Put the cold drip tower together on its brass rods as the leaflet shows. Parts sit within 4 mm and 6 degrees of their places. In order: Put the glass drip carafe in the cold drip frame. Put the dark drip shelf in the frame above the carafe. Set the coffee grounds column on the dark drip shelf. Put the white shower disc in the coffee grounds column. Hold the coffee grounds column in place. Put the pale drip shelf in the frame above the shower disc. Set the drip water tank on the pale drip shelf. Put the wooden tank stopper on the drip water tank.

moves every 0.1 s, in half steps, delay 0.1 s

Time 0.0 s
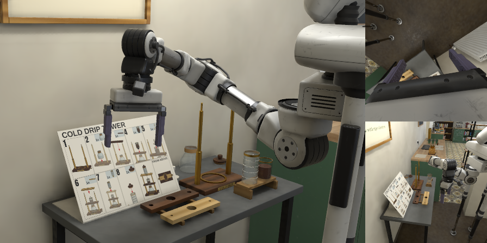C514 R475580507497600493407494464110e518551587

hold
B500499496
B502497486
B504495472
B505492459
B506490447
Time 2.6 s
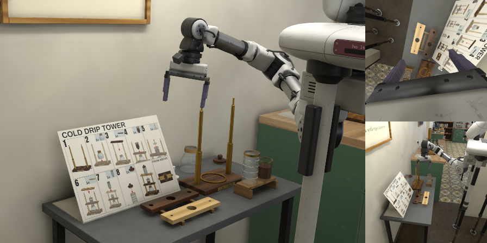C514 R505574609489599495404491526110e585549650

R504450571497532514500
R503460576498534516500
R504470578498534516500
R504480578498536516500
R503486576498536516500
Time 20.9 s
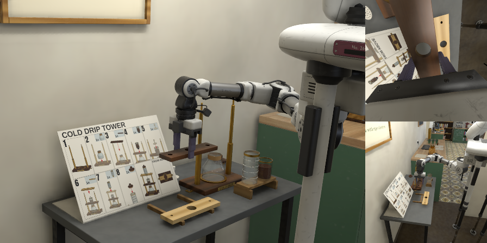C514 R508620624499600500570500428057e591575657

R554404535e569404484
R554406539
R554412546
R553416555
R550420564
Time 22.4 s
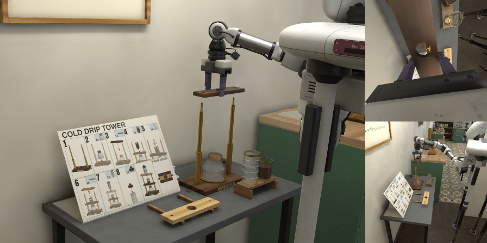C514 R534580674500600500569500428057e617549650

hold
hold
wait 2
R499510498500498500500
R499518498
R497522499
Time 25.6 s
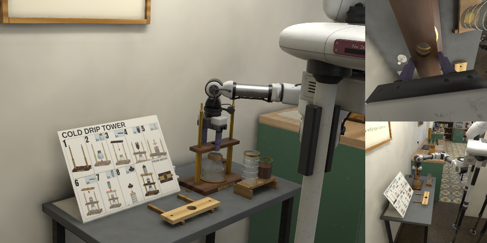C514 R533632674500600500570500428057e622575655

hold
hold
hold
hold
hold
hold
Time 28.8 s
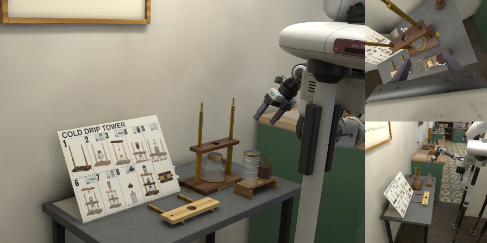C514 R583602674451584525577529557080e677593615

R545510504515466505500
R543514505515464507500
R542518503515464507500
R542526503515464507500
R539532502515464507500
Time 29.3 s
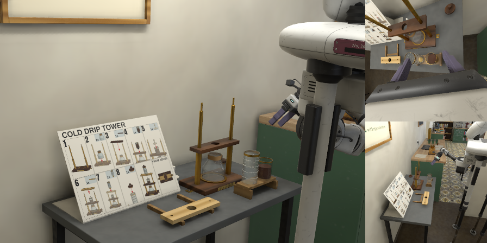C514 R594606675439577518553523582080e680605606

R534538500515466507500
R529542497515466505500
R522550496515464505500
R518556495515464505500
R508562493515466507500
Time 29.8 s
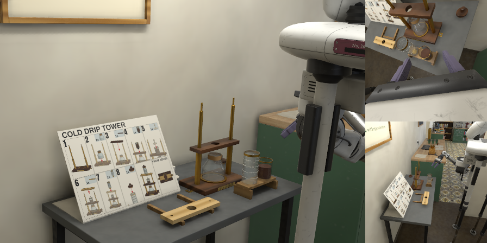C514 R602617675430571508523512596080e677618600

R500564489515466507500
R488560490513468506500
R480554493512474504500
R476542494507482502500
R479528495504490500500
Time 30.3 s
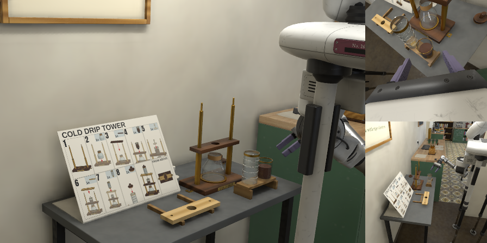C514 R600633673426567496496501600080e672629597

R487512499
hold
R500500500500500500500
hold
R500500500
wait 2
R491508499
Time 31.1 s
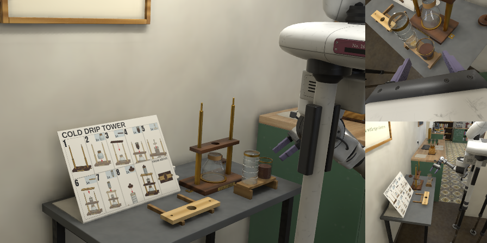C514 R598635673426567495493500600080e670631598

R478520498
R463534497
R451544495e475532503
R449548496
R454544496
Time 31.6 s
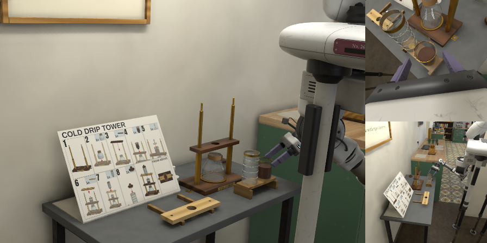C514 R589643672426567495493500600080e667635598

R464532497
R473522497
R487512499
hold
hold
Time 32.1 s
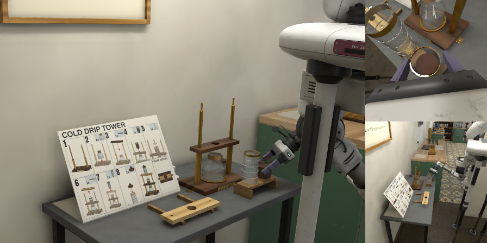C514 R582649671426567495493500600080e663640598

hold
R500500500500498500460
R500500500500498500460
R500500500500500500460
R500500500500500500460
R500500500500500500460
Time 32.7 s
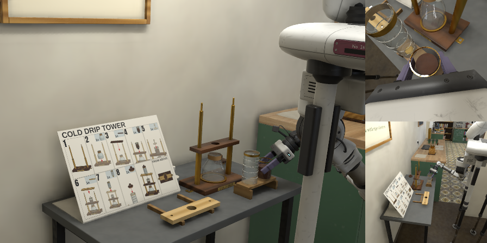C514 R582649671426567494492500600056e663640598

R500500500500500500490
R500500500500500500490
R500500500500500500490
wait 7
R500486500
R501470502
R501454504500504500500
R502440510500508500500
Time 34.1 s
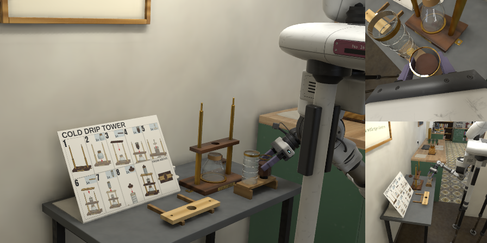C514 R582645672426567494492500600056e664638599

R498422518500516500500
R492406524501524502500
R478398521501530502500
R465398514501534502500
R446408506500538500500
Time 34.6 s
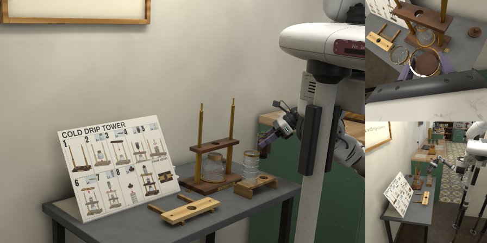C514 R579623676427567509512500599056e668629606

R434420500500540500500e498458546
R424432497501540502500
R418444497501538502500
R409454503501538502500
R401466510501538502500
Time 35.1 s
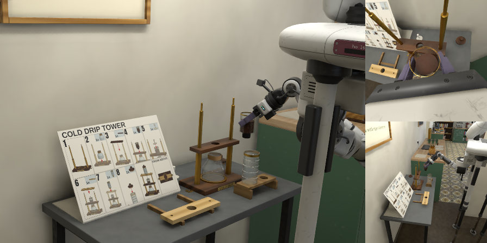C514 R560604676434567534545499589056e667616619

R400484519501536502500
R406502523500532500500
R428524525500526500500
R452540520500520500500
R477542513500514500500
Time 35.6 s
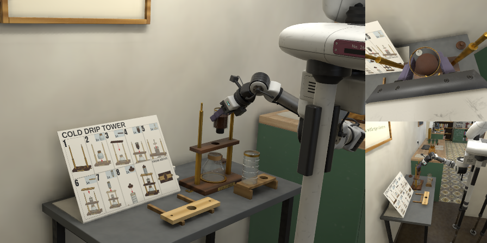C514 R537604681446567551568500573056e651605640

R491536505500508500500
R501522502
hold
hold
hold
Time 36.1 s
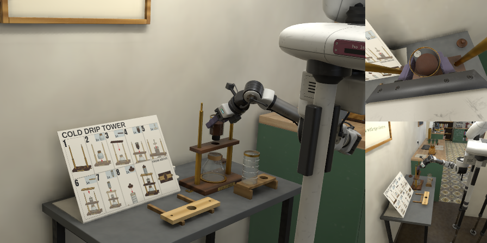C514 R535610682448567554572500570056e648608640

hold
R500510500
R498518501
R497520499
R499518498
R502520499
R500522500
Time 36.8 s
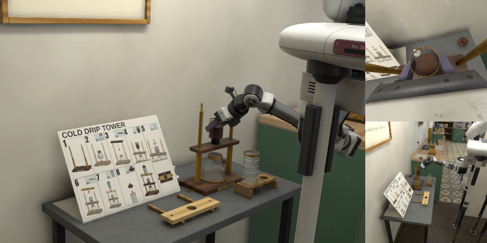C514 R535614682448567554572500570056e648611639

R500522500
R500518500
R502510499
hold
R500500500
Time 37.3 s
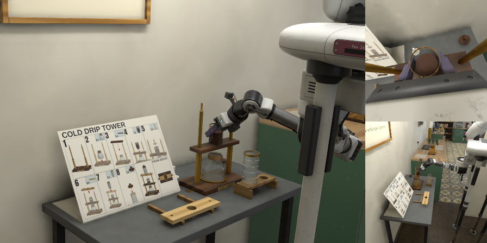C514 R535619682448567554572500570056e648614637

hold
hold
hold
R500500500500500500524
hold
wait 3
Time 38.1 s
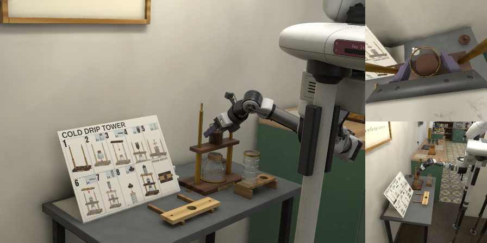C514 R535619682448567554572500570080e648614638

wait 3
R506492493
R515480484
R525464475499492498500
R532450471500484496500
R533434474500476496500
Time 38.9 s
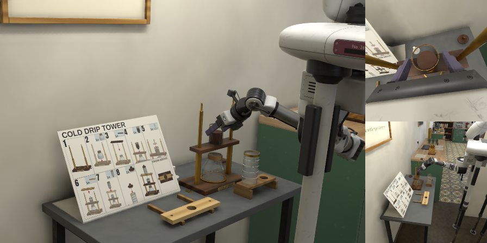C514 R538615679447567552570499571080e651612637

R529424480500468496500
R518418491500464494500
R506418500500462494500
R491420505500462496500
R479426508500462496500
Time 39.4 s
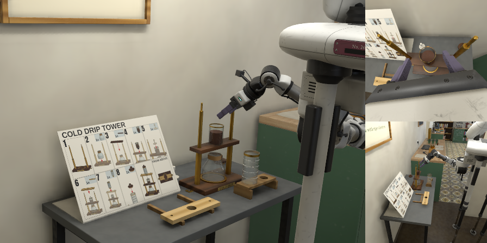C514 R544596675438570537548496588080e657599637

R468434510500462496500
R457444512500462496464
R448456516500462496500
R442468516502462495500
R439482515502464495500
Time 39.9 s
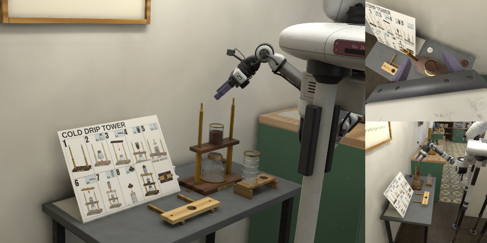C514 R535579678433573514514494599080e645588646

R439494515502464493500
R439506515502464493500
R439514515503462492500
R444522515503462492500
R447530514503464492500
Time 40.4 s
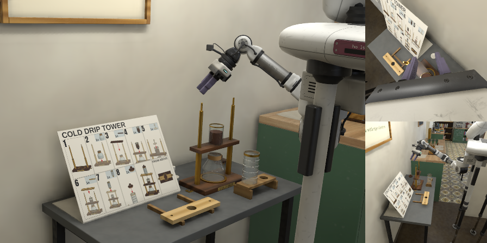C514 R519578682436577492480493598044e625582654

R452538514503464492500
R454544513503464492500
R460550513501464491500
R465556514503464490500
R469560514503464490500
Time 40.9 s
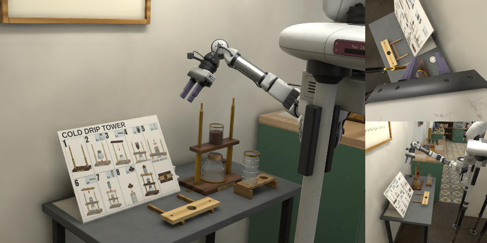C514 R507588685448581474448494585044e606581658

R470568511503464490500
R476576511501464491500
R480582510502464493500
R488582509502466493500
R493576505502472495500
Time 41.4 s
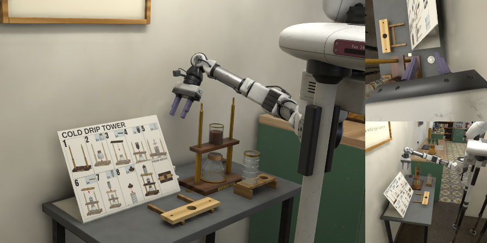C514 R499607688465585460422498563044e587582656

R497558503502482495500
R498540501501492497500
R500520500502496499500
hold
hold
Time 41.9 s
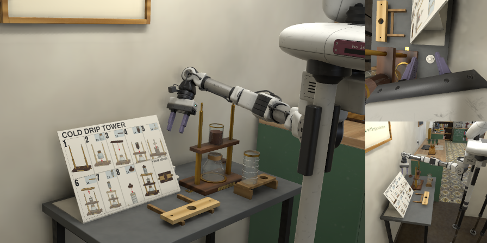C514 R498620689475586457414500551044e580586655

hold
Re504490500
R500500500e510472503
hold
hold
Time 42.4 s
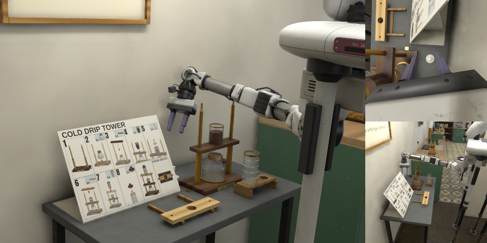C514 R498620689475587457414499550044e580583655

Re504452500
Re507426497
R503498503500502500500e504434494
Re497454493
Re493458492
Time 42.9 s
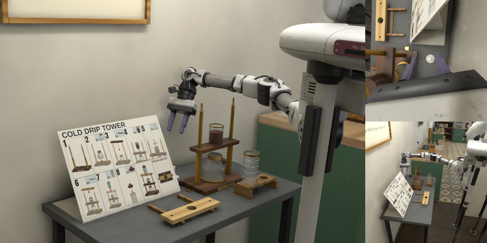C514 R498620689474587457414500551044e581572655

Re490462491
R502498499e488462492
Re486464491
Re485466489
R501500502
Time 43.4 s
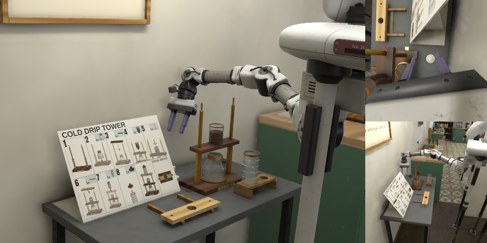C514 R499620689474587457414500551044e579561652

hold
hold
hold
R500512500
R500526500
R500548500
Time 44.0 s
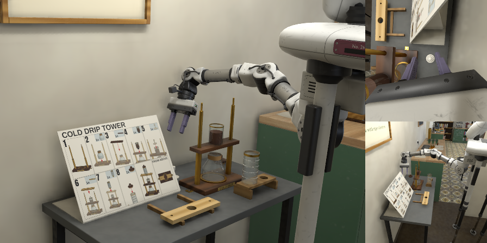C514 R499621689474587457414500551044e578559652

R500566500
R499586498
R497596499e490548506
R498600501e488552502
R500596500e486554503
